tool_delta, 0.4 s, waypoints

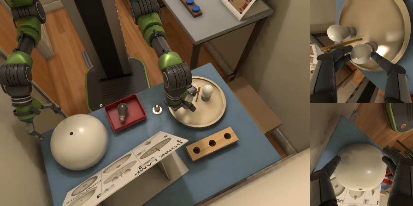R -456 786 327, 22 97 -8, 33 1 95, 99, tips 0 -59 146, 12 58 147, -12 58 147. L 91 790 430, 42 82 38, -61 57 -56, 41, tips 0 30 145, 12 -28 146, -12 -27 146. Base. Camera 868, -5 89 46, 100 5 0

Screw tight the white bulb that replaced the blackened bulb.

R500500500500500500499t500500500i500500500m500500500 L497498501501571603485t500491498i500506499m500505499 B500500500
